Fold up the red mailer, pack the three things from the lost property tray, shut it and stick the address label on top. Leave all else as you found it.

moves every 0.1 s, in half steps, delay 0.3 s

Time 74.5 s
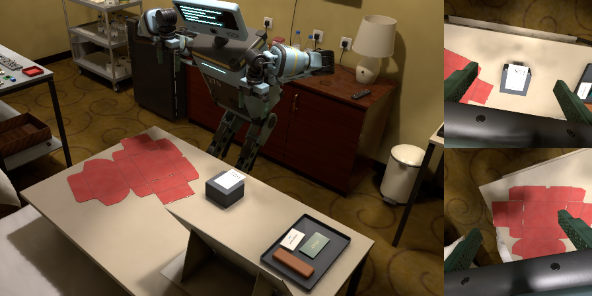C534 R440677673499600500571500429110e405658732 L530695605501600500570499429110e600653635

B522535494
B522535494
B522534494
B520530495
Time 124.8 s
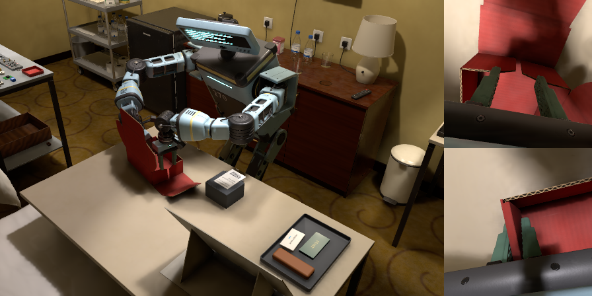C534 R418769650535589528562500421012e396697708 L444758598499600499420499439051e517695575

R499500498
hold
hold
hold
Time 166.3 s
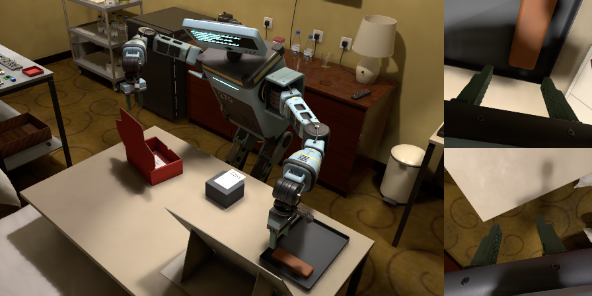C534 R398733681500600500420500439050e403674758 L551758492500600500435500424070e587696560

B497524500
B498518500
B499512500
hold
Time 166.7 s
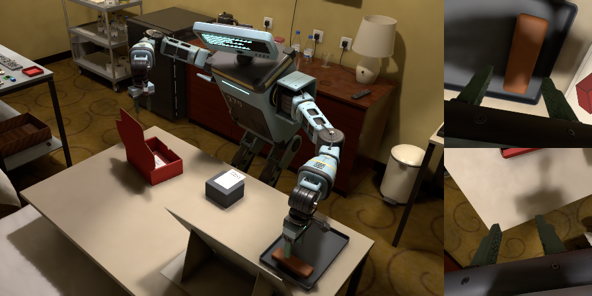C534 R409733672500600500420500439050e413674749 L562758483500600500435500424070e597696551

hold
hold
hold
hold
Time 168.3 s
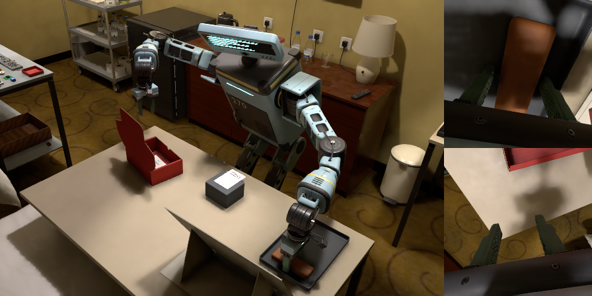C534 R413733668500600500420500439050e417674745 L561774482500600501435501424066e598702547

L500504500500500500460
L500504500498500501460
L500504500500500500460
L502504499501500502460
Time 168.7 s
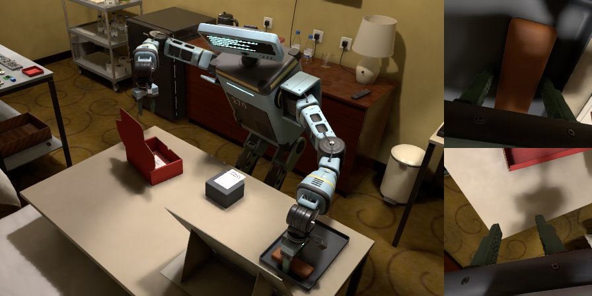C534 R413733668500600500420500439050e417674745 L561775482500600500435501424066e597703547

L500504500501500502490
L500504500500500500490
L500502500500500500490
L502488499
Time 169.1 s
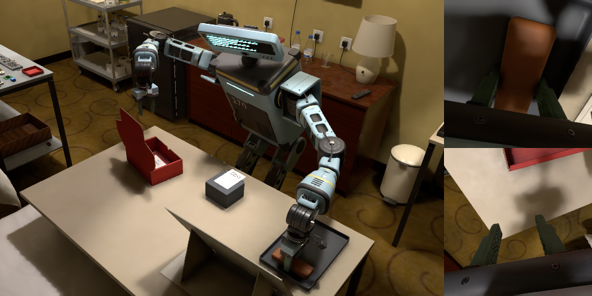C534 R413733669500600500420500439050e417674745 L561775482500600500435500424049e598703547

L502468499
L500440500
L498426501
L500446500
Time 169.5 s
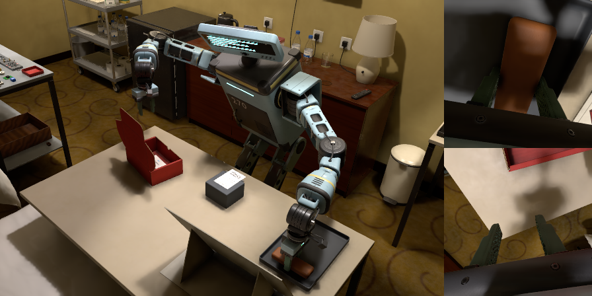C534 R413733668500600500420500439050e417674745 L561773482500600500435500424049e598702547

hold
hold
hold
L475490540500502500500e523488504
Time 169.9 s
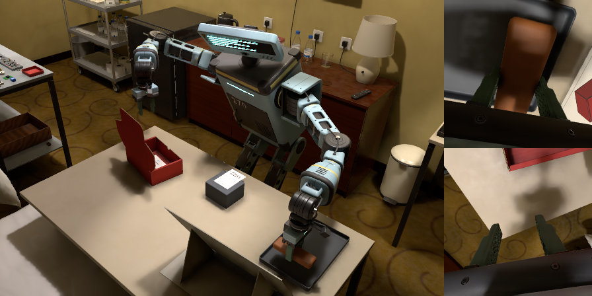C534 R413733668500600500420500439050e417674745 L561761482500600500435500424049e601698548

L449480578500504500500e540482510
L437474601500506500500
L433474606
L430474610503504501500
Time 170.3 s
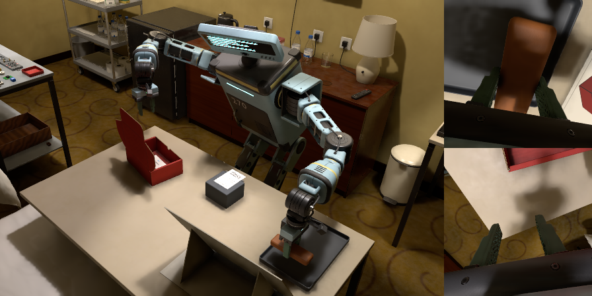C534 R413733668500600500420500439050e417674745 L557760487500600500434500425049e603697548

L428472611502506499500
L427472613502506499500e490488496
L425472614502506499500
L421476609502506499500
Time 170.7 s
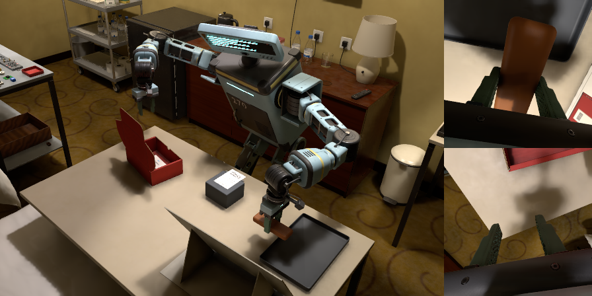C534 R413733668500600500420500439050e417674745 L543755510500600500432500427049e609695550

L412480604
L404488594503506501500
L395496587501506502500
L393500583500506500500e392498489
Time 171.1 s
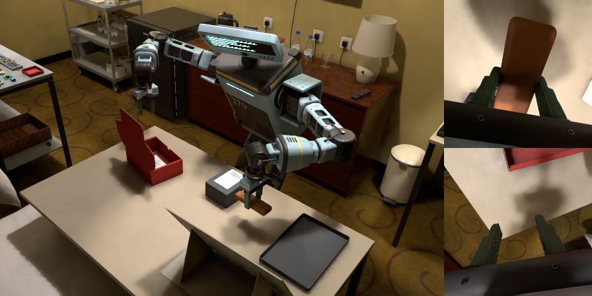C534 R413733668500600500420500439050e417675745 L527749534500600500429500430049e604694548

L393498582500506500500e385494496
L390498580e386498505
L391500582500504500500e383502514
L393500582500506500500e382500523
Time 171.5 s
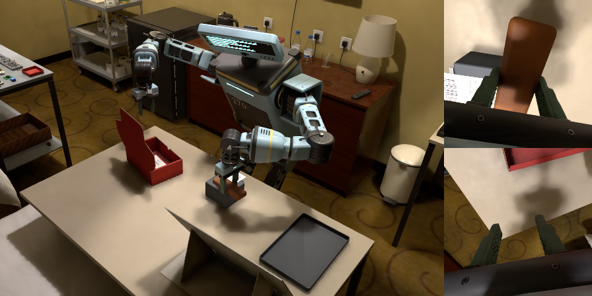C534 R413733668500600500420500439050e417675745 L505748552500600500426500433049e584694545

L393500583501506502500e384500533
L397502586501506502500e390502542
L401502591e391502550
L407510597500504500500e393506560
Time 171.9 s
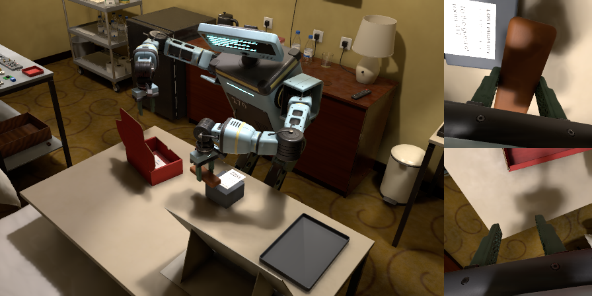C534 R413734668500600500420500439050e417674745 L481749570501600500423501436049e558694548

L411508600500506500500e398506569
L435504575e429502554
L473506535
L495500504
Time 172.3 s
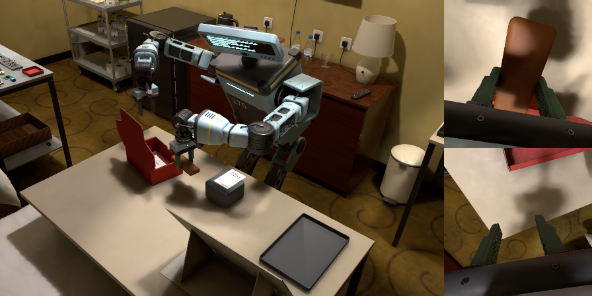C534 R413733668500600500420500439050e417675745 L460750590501600500421501438049e534695559

hold
hold
B500498500
B501493500
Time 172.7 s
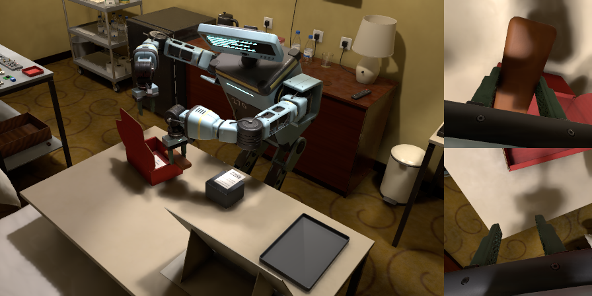C534 R413733668500600500421500439050e417675745 L454750597500600500421500439049e525695566

B502486500
B502479500
B503474500
B503470500
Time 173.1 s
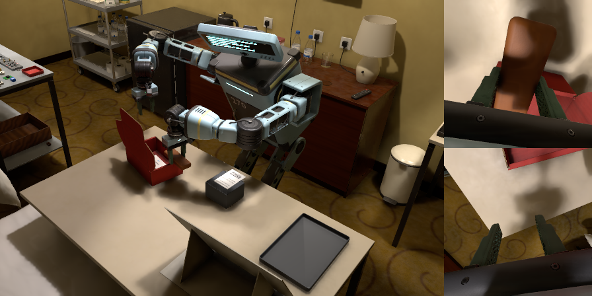C534 R412733669500600500421500439050e417675746 L453750598500600500421500439049e524695567

B504467500
B504465500
B504466500
B503468500
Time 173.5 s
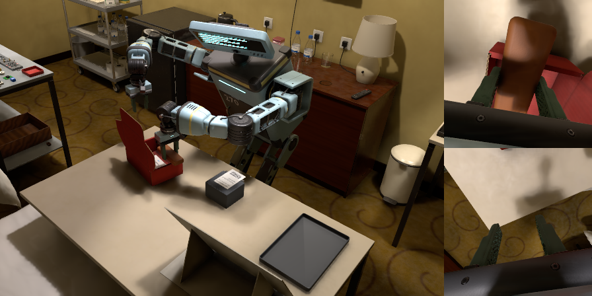C534 R403733677500600500420500439050e409675753 L444750606500600500421500439049e516695574

B503471500
B503475500
B502480500
B502486500
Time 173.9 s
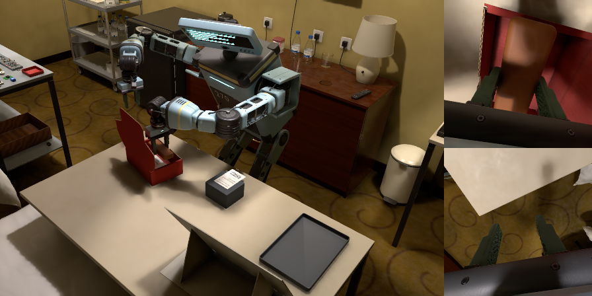C534 R392734687500600500420500439050e398675762 L433750616500600500421500439049e505695583

L502498499
hold
hold
hold
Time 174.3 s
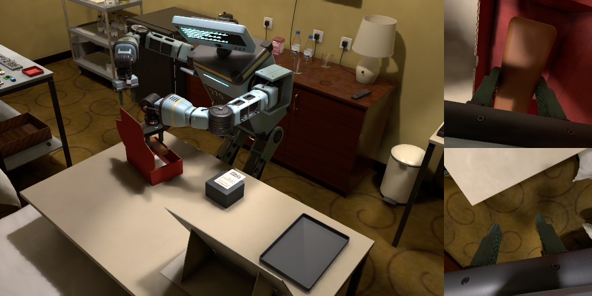C534 R386734692500600500420500439050e391675768 L427750621500600500421500439049e498695589

hold
hold
hold
hold
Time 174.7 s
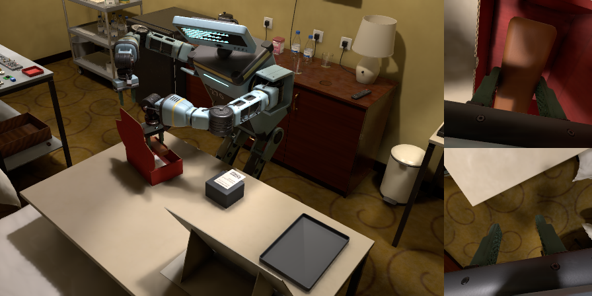C534 R386733692500600500420500439050e391675768 L428750620500600500421500439049e498695589

L498526501
L494552502
L496566501500502500500
L498562501
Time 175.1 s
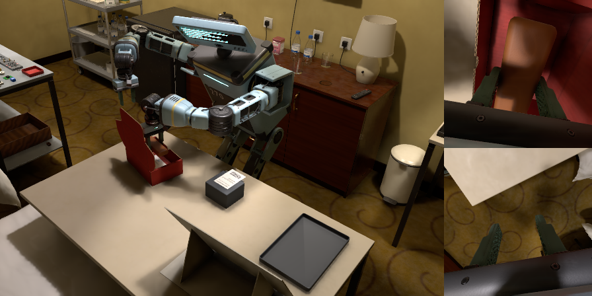C534 R386733692500600500420500439050e391675768 L427751620500600500421500439049e498695589

L500554500
L500540500
L500526500
L500516500500500500517
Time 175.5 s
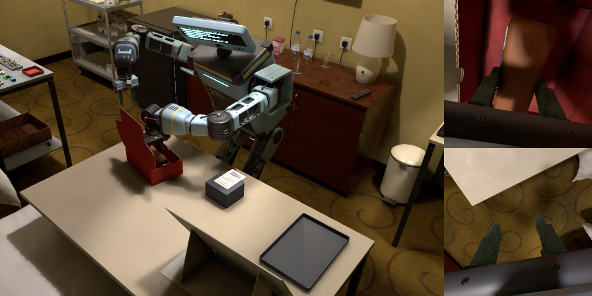C534 R386733692500600500420500439050e391675768 L427764621500600500420500440049e498702590

L500508500
hold
hold
hold
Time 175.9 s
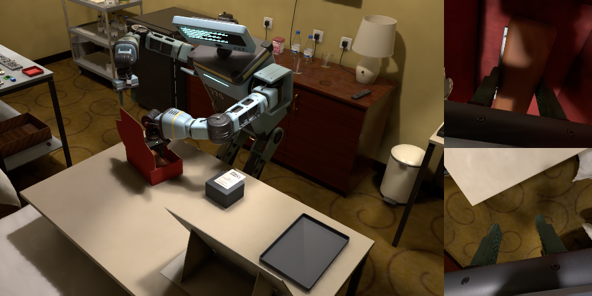C534 R386733692500600500420500439050e391675768 L427769621500600500420500440049e498705591

hold
hold
hold
hold
hold
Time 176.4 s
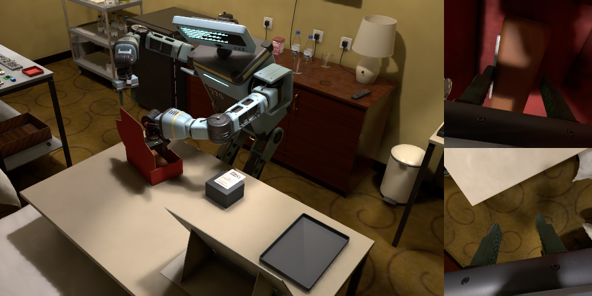C534 R386733692500600500420500439050e391675768 L427769621500600500420500440066e498705591

R518470454493500492500 L502450499e501468493
R536438406484502487500 L505398496500500500497e506440487
R546424383481502484500 L512374482501500504500e519434477
R542430384480502482493 L526386468506500504500e540446465
R515446382480502482500 L539398448511500506500
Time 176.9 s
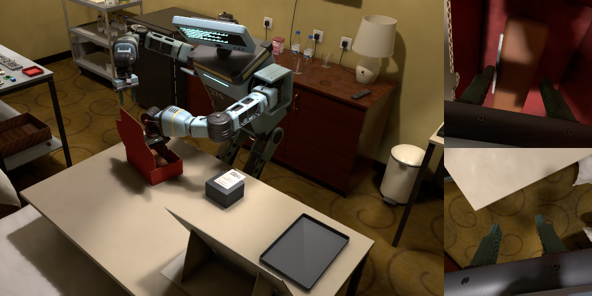C534 R388729686504600496420501440050e390674766 L427762621500600500420500440066e498704591

R484464379480504482482 L548410436514500507494
R453486383480504482500 L552416425514498509500
R435506397481502484500e499526421 L556422424514498509496
R451510438487502490500e502516450 L556424424516500509500
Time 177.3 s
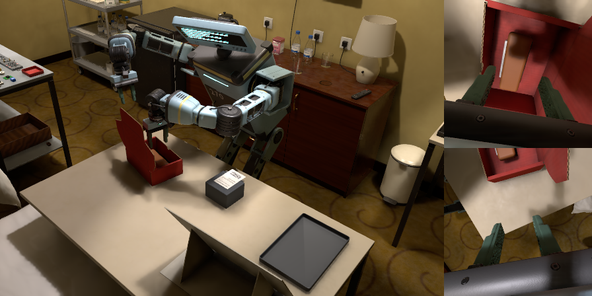C534 R394716660515597482419502441036e389668749 L433738612496600506420500440057e505691584

R478506478 L549424422516500509490
R496502501498500501500 L522438416517500510500
L489454408518500512489e508490499
L453488415517500510500e470494512
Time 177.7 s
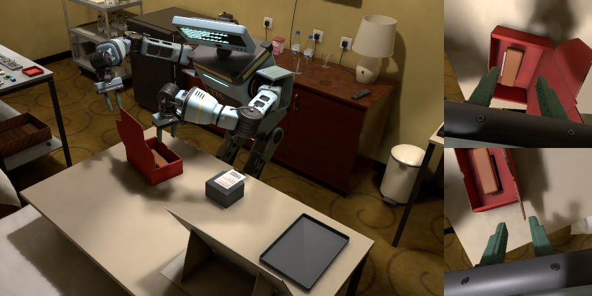C534 R384716642525593472418504442032e389671732 L445722596489598517420502439047e523687574

L428512432514500507500
L437522456509498505500
hold
L494504496
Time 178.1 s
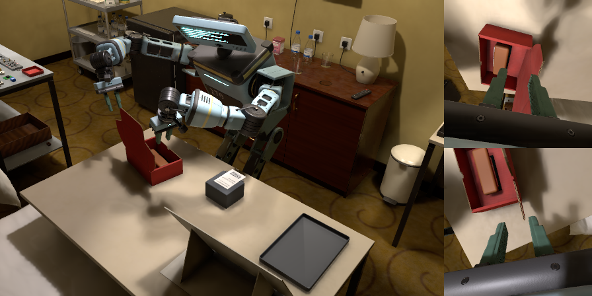C534 R384716643524593472418504442032e389671733 L441714577481594529420503440032e525685574

R502498499
R499500498500500500494 L498502501500500500494
R501520491500496500500 L492520507
R505550481500490500494 L485548517500500500494
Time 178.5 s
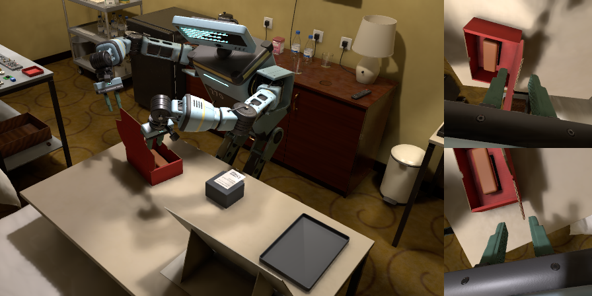C534 R384716643524593472418503442032e389671733 L435716573480593532421503439032e517686577

R511570474500490500500 L481570523
R517576474500496500494 L481576523500498500494
R516556481 L488556518
R508526493500500500495 L495524509500500500496
